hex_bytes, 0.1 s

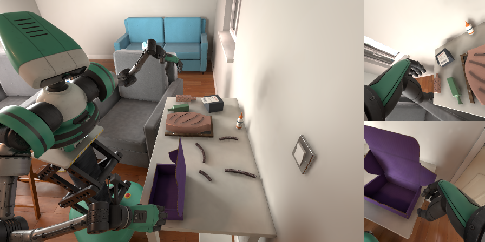R -116 665 349, 2 88 47, 100 -1 -4, 36, tips 15 22 124, 21 72 126, 4 73 125, -12 73 122, -28 75 109. L -56 481 1114, 3 96 27, -91 14 -38, 61, tips 15 -8 124, 21 -85 125, 4 -85 125, -12 -86 122, -28 -88 109. Base. Camera 803, -1 61 79, 100 2 0

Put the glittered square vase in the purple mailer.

7C47977D97E980281FA068008008008008008008008008008008008008008008008008008008008008005C78008008008008008008008008008008008008008008008227E883C
